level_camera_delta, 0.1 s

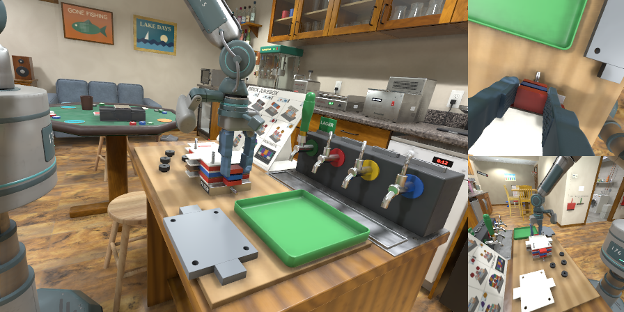R 7 215 558, 0 100 0, -88 0 -48, 39. Camera 295, 3 30 95, 99 -10 0

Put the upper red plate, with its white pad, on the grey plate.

R500488501500500500490
